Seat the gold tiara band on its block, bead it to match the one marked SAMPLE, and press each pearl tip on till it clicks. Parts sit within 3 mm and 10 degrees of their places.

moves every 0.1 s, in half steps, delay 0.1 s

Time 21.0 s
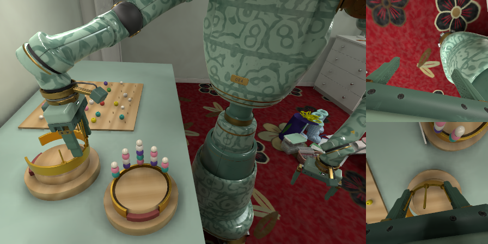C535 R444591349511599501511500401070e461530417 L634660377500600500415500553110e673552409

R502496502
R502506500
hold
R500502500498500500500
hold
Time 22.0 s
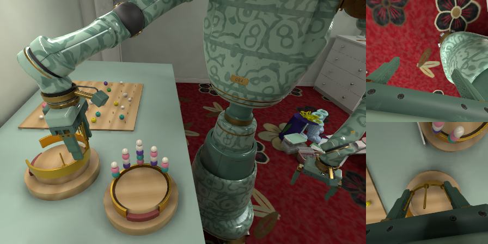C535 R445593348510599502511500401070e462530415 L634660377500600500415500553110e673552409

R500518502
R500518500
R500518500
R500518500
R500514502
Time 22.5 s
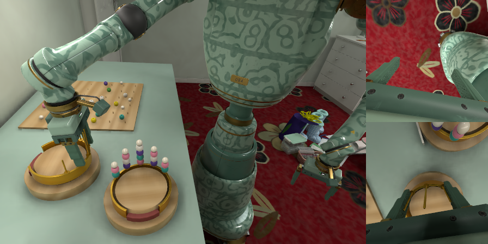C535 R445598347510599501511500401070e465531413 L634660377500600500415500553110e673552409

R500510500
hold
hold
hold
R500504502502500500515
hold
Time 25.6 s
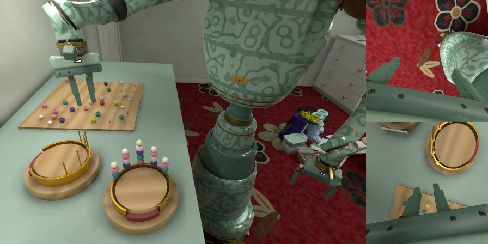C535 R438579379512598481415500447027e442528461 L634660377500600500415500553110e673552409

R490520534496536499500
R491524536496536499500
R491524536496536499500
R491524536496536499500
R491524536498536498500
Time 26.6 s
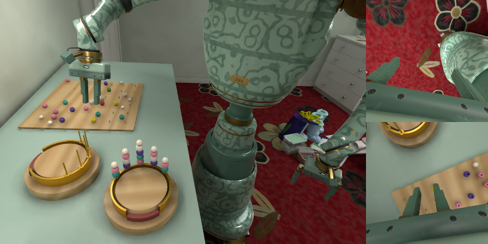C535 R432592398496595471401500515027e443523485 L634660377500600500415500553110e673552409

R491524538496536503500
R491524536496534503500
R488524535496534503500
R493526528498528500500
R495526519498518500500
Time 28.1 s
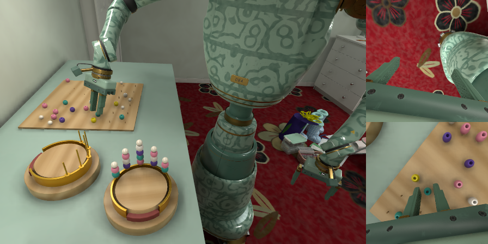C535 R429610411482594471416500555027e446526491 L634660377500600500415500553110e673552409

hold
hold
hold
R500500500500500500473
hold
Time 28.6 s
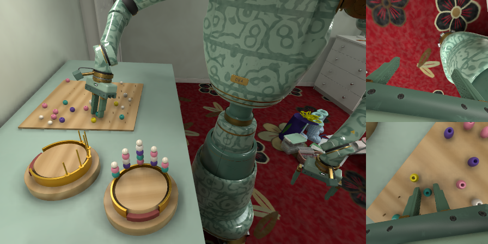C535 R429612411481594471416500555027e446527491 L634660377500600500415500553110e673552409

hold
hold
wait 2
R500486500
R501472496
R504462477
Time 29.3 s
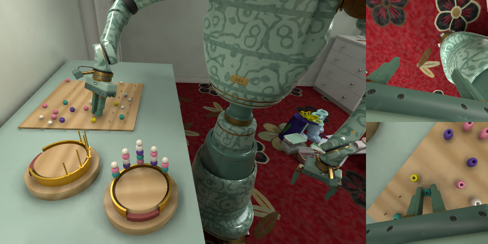C535 R429610411481594471416500555017e446526491 L634660377500600500415500553110e673552409

R504454455500498500500
R508452433500496500500
R511450419500494500500
R510448413500494500500
R510450413500494500500
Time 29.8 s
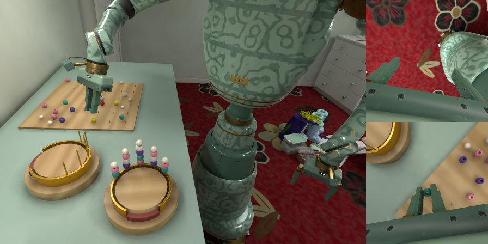C535 R431597394482594470414500552017e445529483 L634660377500600500415500553110e673552409

R509454409500494500500
R509460409500494502500
R511466404500494502500
R513472404500496500500
R512480402498494500500
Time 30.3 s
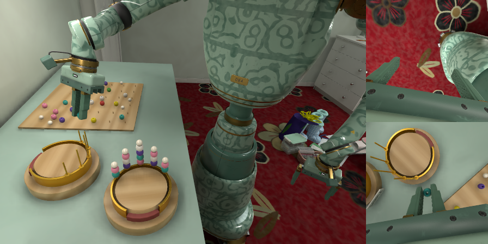C535 R434586369484594470412500547017e445535460 L634660377500600500415500553110e673552409

R512488400498494500500
R512494402498494502500
R512498402498494502500
R511502406498494500500
R509504417498496500500
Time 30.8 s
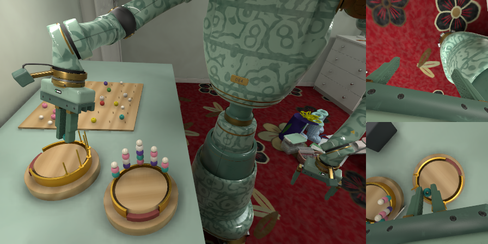C535 R438584341486594469409500542017e453535433 L634660377500600500415500553110e673552409

R507510442498496502500
R503516471
R500512492
R498506500
hold
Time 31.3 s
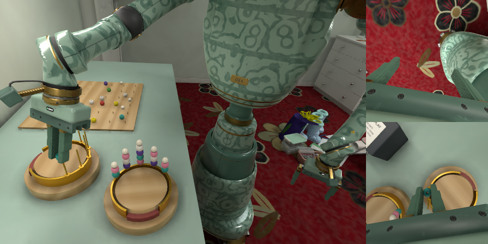C535 R439586330486594468408499539017e461533419 L634660377500600500415500553110e673552409

hold
R501504504
R499508504
R499512504
R500516502
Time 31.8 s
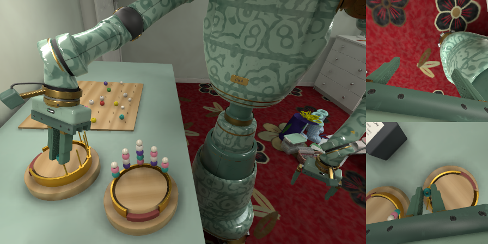C535 R439588331486594468408500539017e461533419 L634660377500600500415500553110e673552409

R500520500
R500526500
R500536502
R500540502
R500530500
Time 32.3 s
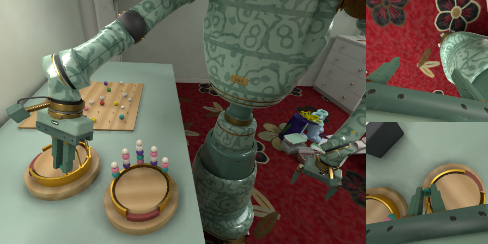C535 R439596331486594468408500539017e463535418 L634660377500600500415500553110e673552409

R502518500
R500508500
hold
hold
R498500502500500500510
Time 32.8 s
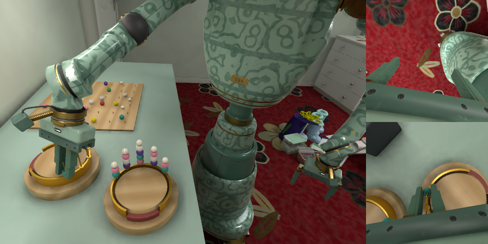C535 R439599331486594468408500539017e465536417 L634660377500600500415500553110e673552409

R500500502500500500507
R500496500
R500484500
R498468500
R492448510500502500500
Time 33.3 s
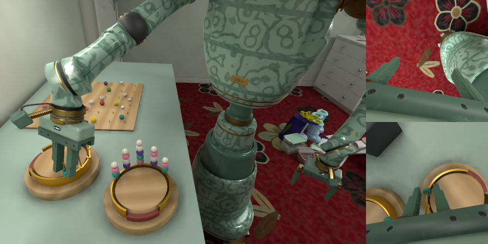C535 R439597331486594468408500539027e464536418 L634660377500600500415500553110e673552409

R484434523500506498510
R465446551502512498503
R449466575502516500500
R439482587500520500500
R438492591500520498500e460496579
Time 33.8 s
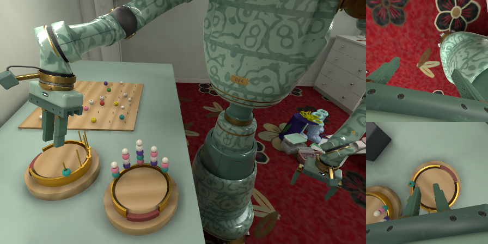C535 R430584343483594470413500548027e455535429 L634660377500600500415500553110e673552409

R438498591500520498500e465492576
R437500589502520500500
R438504591502520500500
R437508589500520500500
R437512589500520500500
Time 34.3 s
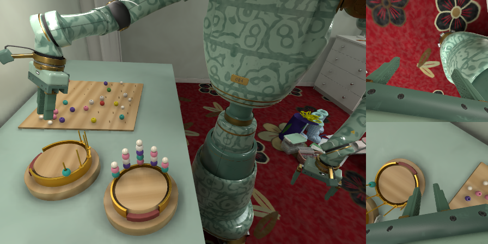C535 R412584368478594474423500564027e446533450 L634660377500600500415500553110e673552409

R439516589500520500500
R439520589500520500500
R439522587500518500500
R441526586502518500500
R441528586502520500500
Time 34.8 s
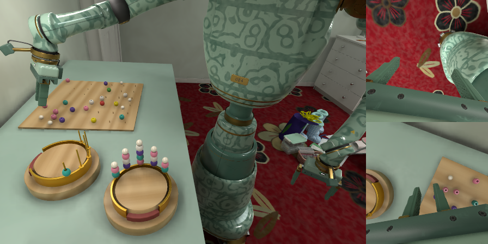C535 R395590392474594478437500577027e443531467 L634660377500600500415500553110e673552409

R441530586500520500500
R443532586500518502500
R446530581500518502500
R452528572500516500500
R466526549500510500500
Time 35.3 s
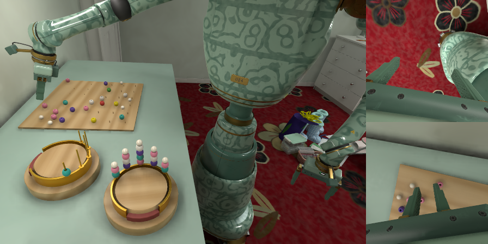C535 R379599415470594484452500588027e443530475 L634660377500600500415500553110e673552409

R484524523500506502500
R494514509
hold
hold
hold
R502510498
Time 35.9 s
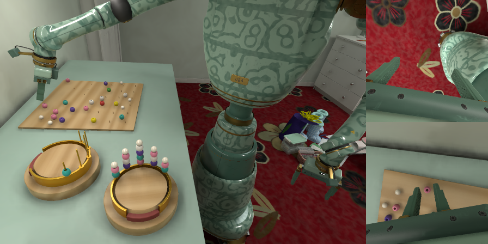C535 R375603420469594485455500589027e444531475 L634660377500600500415500553110e673552409

R503524495
R503534495
R502536498
R502530500
R500518500
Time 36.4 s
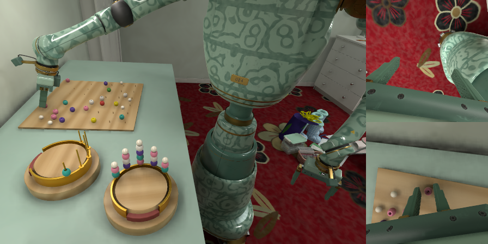C535 R375611419469594485455500589027e445534471 L634660377500600500415500553110e673552409

hold
hold
R500500502500500500473
R500500502
hold
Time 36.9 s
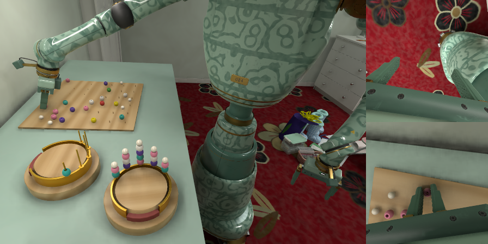C535 R375612419469594485455500589017e446535470 L634660377500600500415500553110e673552409

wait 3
R500486500
R503472495
R516462477500494500500
R532458453500490498500
R543458437500486498500
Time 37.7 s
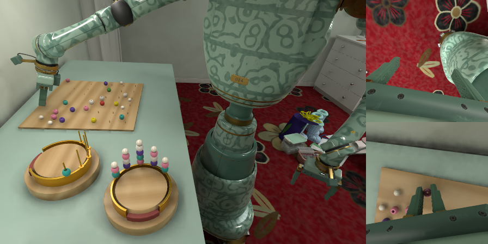C535 R377607417469594484453500588017e445533472 L634660377500600500415500553110e673552409

R551458425500484500500
R556458420500482500500e493492485
R556458420500482498500
R554458421500482498500
R556458418500482498500
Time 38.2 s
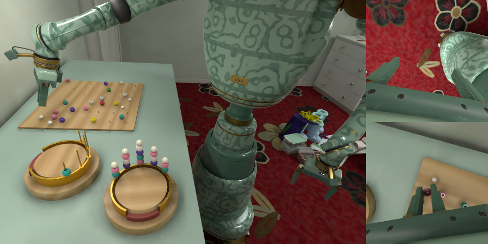C535 R391595398472594480441500580017e444531470 L634660377500600500415500553110e673552409

R556458420500482500500
R556462420500482500500
R558472418500482500500
R558484416500480500500
R559494414500480500500
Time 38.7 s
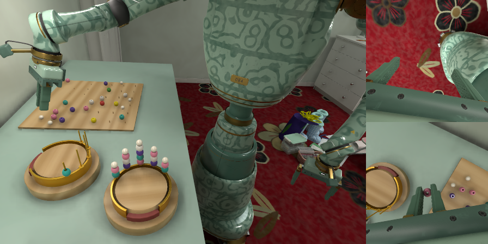C535 R407585375476594475428500569017e444532457 L634660377500600500415500553110e673552409

R561500413500480500500
R563502413498480500500
R561500415498482500500
R561500415500482500500
R559502416500480500500
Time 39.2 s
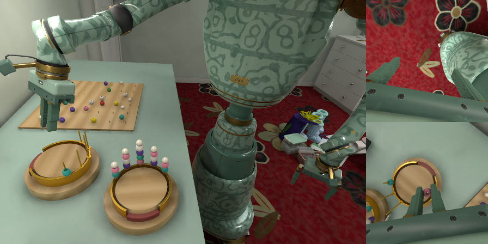C535 R424584352481594471416500554017e450535438 L634660377500600500415500553110e673552409

R556500420498482500500
R550502432498484500500
R534506453500490500500
R518510474500494500500
R508508490
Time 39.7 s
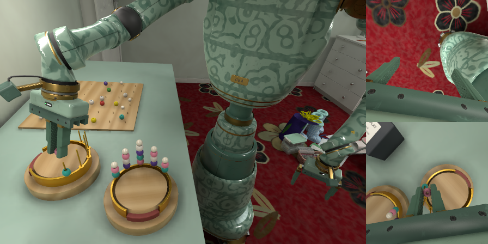C535 R438586332486594469409500541017e460533420 L634660377500600500415500553110e673552409

hold
hold
R500498500
R500500500
R500506500
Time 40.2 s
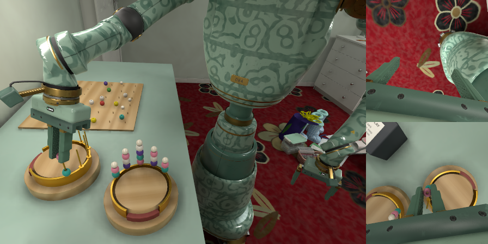C535 R439587331486594469408500540017e461533419 L634660377500600500415500553110e673552409

R498512500
R500514500
R500516500
R500522500
R500528500
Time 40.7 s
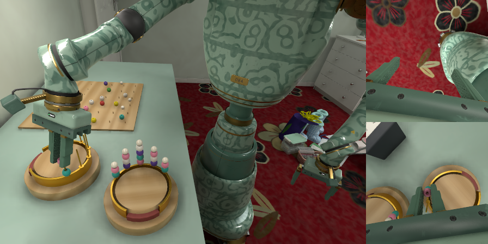C535 R439591331486594469408500540017e462534418 L634660377500600500415500553110e673552409

R500524502
R500514502
hold
R502500500
hold
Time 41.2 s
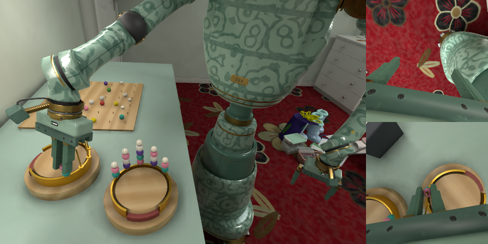C535 R439595331486594469408500540017e464536418 L634660377500600500415500553110e673552409

R500500500
hold
R500498500500500500510
R500498500500500500507
R500496502
R500486502
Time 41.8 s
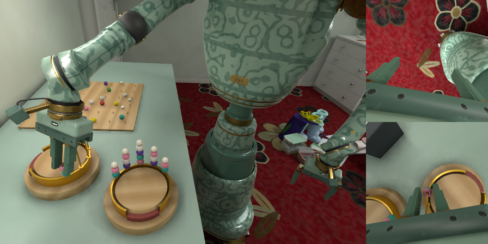C535 R439595330486594469408500540024e464535418 L634660377500600500415500553110e673552409

R497474505500502500503
R485464527502508500500
R471466554504518497500e460496548
R459480577506524497500
R450494591506528497500
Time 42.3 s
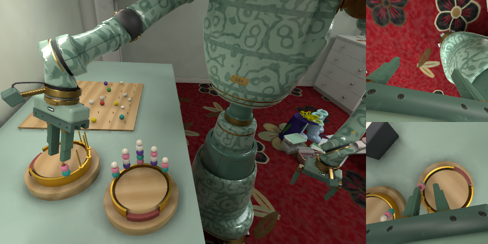C535 R436588337485594471411500546027e458535424 L634660377500600500415500553110e673552409

R447502597505532495500
R449504597505532495500
R451508595507530495500
R449514597507532495500
R449522597505532495500
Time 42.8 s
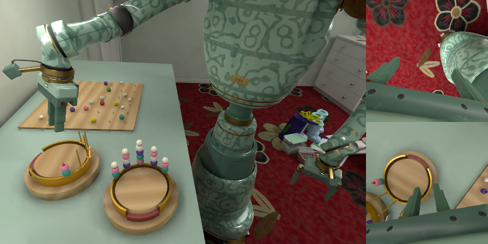C535 R422588362481596480427500569027e449536443 L634660377500600500415500553110e673552409

R451526595505530495500
R452528592505530493500
R454530590503530493500
R457532585503528495500
R461532576503524495500
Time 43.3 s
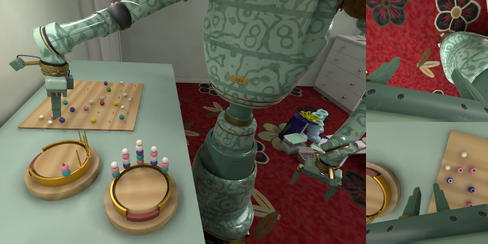C535 R408596388482598490451501587027e445535460 L634660377500600500415500553110e673552409

R475528550502516498500
R486524525502508498500
R496514509
R500504502
hold
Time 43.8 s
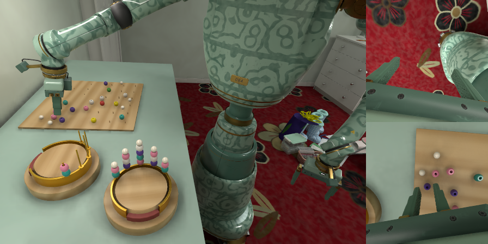C535 R401603399484599493463500593027e445535465 L634660377500600500415500553110e673552409

hold
R500510500
R502524500
R502534498
R502538500
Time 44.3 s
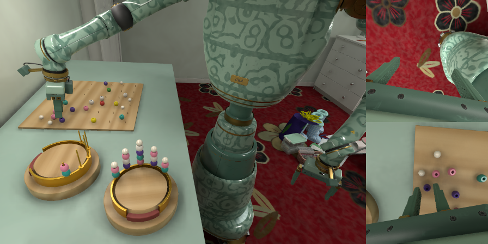C535 R402607399484599494463500593027e446536464 L634660377500600500415500553110e673552409

R502530500
R500518500
hold
hold
hold
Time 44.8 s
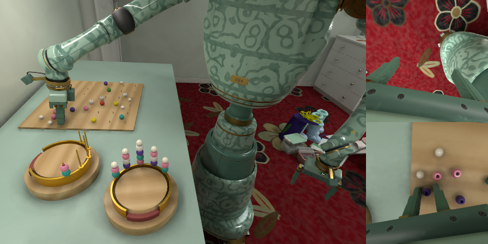C535 R402613399484599494463500593027e448539462 L634660377500600500415500553110e673552409

R500500500500500500473
hold
hold
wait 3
R502484498
R505466495
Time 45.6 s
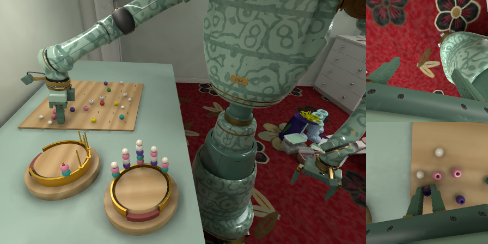C535 R402613399484599494463500593017e448539462 L634660377500600500415500553110e673552409

R514454479500492500500
R529446458500486500500
R542438439500482500500
R548434430500478500500
R550434428502476500500
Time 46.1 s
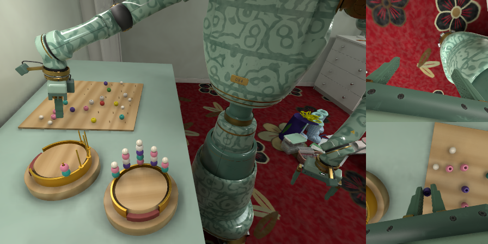C535 R408599390484598492454500589017e446536461 L634660377500600500415500553110e673552409

R550434428502476500500
R550436428500476498500
R551442425500476498500
R556464418500474500500
R561490411500472500500
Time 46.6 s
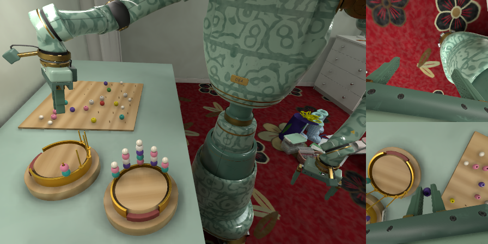C535 R422582370487598489435500576017e446532447 L634660377500600500415500553110e673552409

R564502407500470500500
R563502411498470500500
R559502416498472500500
R553504425498476500500
R537508446498482500500
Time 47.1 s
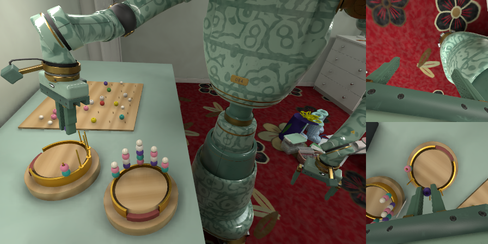C535 R439581346490599486417500555017e456532425 L634660377500600500415500553110e673552409

R519512472498490500500
R506508491
R500502500500500500500
R500500500
hold
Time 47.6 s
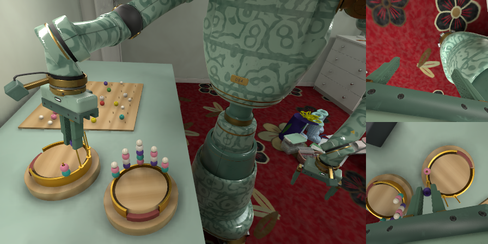C535 R445583338492598485412500548017e461531418 L634660377500600500415500553110e673552409

R500500500
R500506500
R500514500
R500518500
R500522500
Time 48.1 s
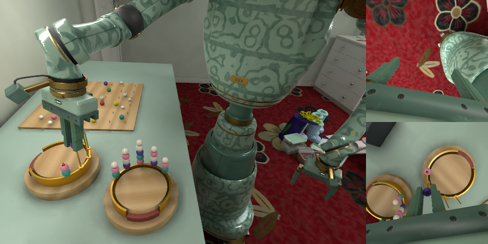C535 R445585338492599485412500548017e461532418 L634660377500600500415500553110e673552409

R500532500
R500542502
R500546500
R500546500
R500536500
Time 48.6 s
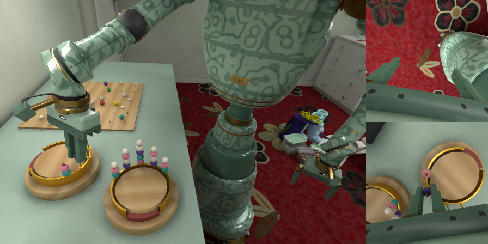C535 R445594338492599485412500548017e464535417 L634660377500600500415500553110e673552409

R500522502
R500508502
hold
hold
R500500500500500500510
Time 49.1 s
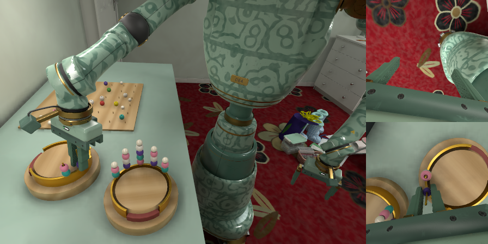C535 R445600338492598485412500548017e466536416 L634660377500600500415500553110e673552409

R500500500500500500507
hold
R500498500
R500490500
R500476500
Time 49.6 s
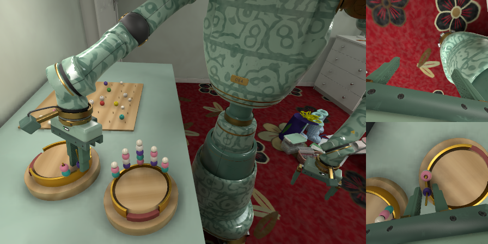C535 R445600338492599485412500548024e466536416 L634660377500600500415500553110e673552409

R500456500
R500432502e476478511
R495420519500502500503
R486420543500508500500
R478436569500514500500
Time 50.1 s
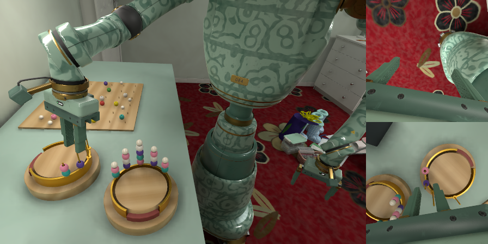C535 R444584341491598484413500549027e460533420 L634660377500600500415500553110e673552409

R472458589498516500500
R468478602498518500500
R469490606500520500500
R469498606500520500500
R469506606500518500500
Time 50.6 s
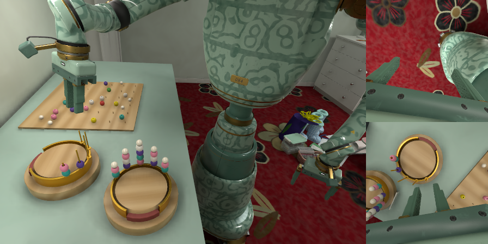C535 R436575366487598484422500563027e447532444 L634660377500600500415500553110e673552409

R469514606500518500500
R469522606500520502500
R469528604500520502500
R470534599498518500500
R469540597498518500500
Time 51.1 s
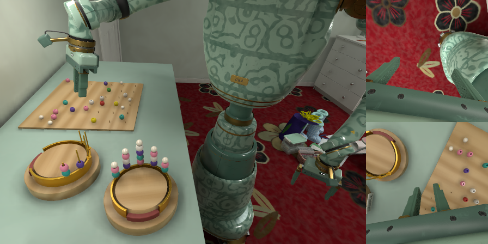C535 R427581394483597485435500576027e442528472 L634660377500600500415500553110e673552409

R471544597500518502500
R471546595500518502500
R473548593498516502500
R472548591498516502500
R473546586498516502500
